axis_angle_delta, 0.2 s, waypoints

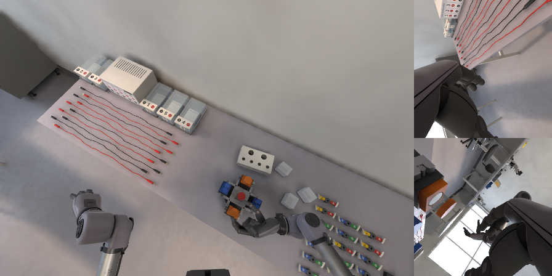R 172 -132 220, 68 74 4, -73 67 -11, 65, tips 15 7 125, 24 87 125, 5 87 126, -11 40 66, -27 37 59. L 189 448 261, -34 69 -64, -94 -21 27, 96, tips 15 12 123, 26 -105 124, 5 -106 125, -16 -106 122, -40 -102 103. Base. Camera 216 -2 916, 36 -1 -93, -3 -100 0

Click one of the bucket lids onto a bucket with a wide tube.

right position: 1.9 -1.8 1.3; rotation: -0.40 -0.90 0.15 20.2; gripper: 7.3; thumb: 0.0 -0.4 0.0; index: 0.0 0.4 0.0; middle: 0.0 0.4 0.0; ring: 0.0 0.0 0.0; little: 0.0 0.0 0.0
left position: 0.0 0.0 0.1; rotation: 0.90 -0.25 -0.35 0.1
